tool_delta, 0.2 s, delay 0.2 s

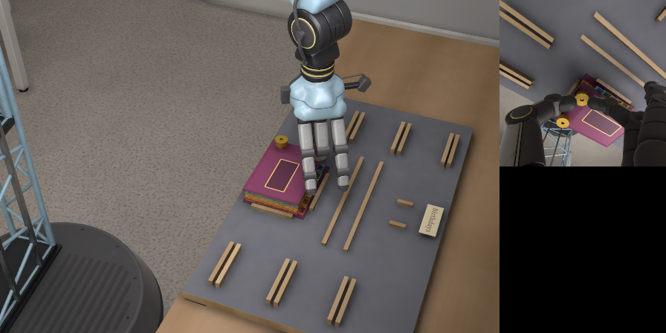R 114 927 1077, 1 100 1, 16 1 -99, 17, tips 0 -22 158, 30 111 167, 0 18 160, -30 113 167. Camera 1002, -1 67 74, 100 1 0

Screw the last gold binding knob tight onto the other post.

R499498500499500600485t500501499i500500500m500496498r500503498
